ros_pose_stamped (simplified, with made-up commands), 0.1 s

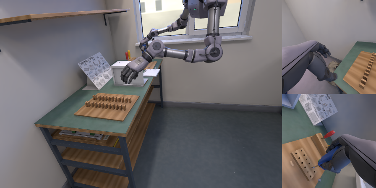R 467 -646 1016, 13 -27 -95, 99 11 10, 35, tips 15 20 124, 22 69 125, 5 69 125, -13 67 122, -32 64 110. L 541 432 1094, 42 -13 -90, -71 -66 -24, 65, tips 15 -6 124, 24 -87 125, 5 -87 125, -14 -86 122, -36 -87 109. Base. Camera 426 1240 1417, 7 -88 -47, -99 -2 -11
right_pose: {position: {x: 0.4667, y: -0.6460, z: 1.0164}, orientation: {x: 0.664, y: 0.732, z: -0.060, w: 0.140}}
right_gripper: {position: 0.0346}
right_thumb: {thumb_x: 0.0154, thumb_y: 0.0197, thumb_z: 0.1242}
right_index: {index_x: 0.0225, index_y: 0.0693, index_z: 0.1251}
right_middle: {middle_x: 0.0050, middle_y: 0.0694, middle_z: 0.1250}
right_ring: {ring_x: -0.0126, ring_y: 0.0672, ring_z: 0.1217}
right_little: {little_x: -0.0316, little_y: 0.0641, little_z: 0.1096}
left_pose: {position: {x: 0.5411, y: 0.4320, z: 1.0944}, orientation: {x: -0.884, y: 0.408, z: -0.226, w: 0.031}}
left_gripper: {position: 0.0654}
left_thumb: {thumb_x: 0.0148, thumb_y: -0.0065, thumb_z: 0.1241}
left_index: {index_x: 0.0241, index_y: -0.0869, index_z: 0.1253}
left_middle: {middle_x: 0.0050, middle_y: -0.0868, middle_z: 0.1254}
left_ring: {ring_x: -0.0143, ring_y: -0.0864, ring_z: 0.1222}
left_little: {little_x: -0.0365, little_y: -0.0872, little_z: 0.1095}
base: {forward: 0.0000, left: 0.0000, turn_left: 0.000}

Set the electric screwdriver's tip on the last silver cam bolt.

right_pose: {position: {x: 0.4646, y: -0.6463, z: 1.0139}, orientation: {x: 0.665, y: 0.732, z: -0.060, w: 0.136}}
right_gripper: {position: 0.0201}
right_thumb: {thumb_x: 0.0186, thumb_y: 0.0584, thumb_z: 0.1095}
right_index: {index_x: 0.0215, index_y: 0.0494, index_z: 0.1191}
right_middle: {middle_x: 0.0050, middle_y: 0.0537, middle_z: 0.1184}
right_ring: {ring_x: -0.0146, ring_y: 0.0642, ring_z: 0.1212}
right_little: {little_x: -0.0320, little_y: 0.0639, little_z: 0.1096}
left_pose: {position: {x: 0.5408, y: 0.4323, z: 1.0946}, orientation: {x: -0.884, y: 0.408, z: -0.226, w: 0.031}}
left_gripper: {position: 0.0652}
left_thumb: {thumb_x: 0.0149, thumb_y: -0.0066, thumb_z: 0.1242}
left_index: {index_x: 0.0241, index_y: -0.0871, index_z: 0.1253}
left_middle: {middle_x: 0.0050, middle_y: -0.0866, middle_z: 0.1253}
left_ring: {ring_x: -0.0144, ring_y: -0.0866, ring_z: 0.1224}
left_little: {little_x: -0.0370, little_y: -0.0872, little_z: 0.1089}
